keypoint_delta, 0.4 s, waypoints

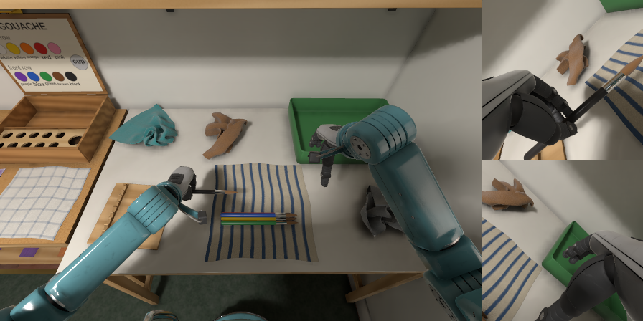R 189 440 347, 0 100 0, 0 0 100, 96, tips 15 -12 123, 21 106 124, 4 106 125. L -143 564 337, 0 98 20, -4 20 -98, 7, tips 15 -37 124, 22 -59 125, 4 -59 125. Base. Head 0 52. Camera 651, 0 78 62, 100 0 0

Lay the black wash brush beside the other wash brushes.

R500500500 L637518439500494538498491524t502485494i499509497m499505498 B500500500
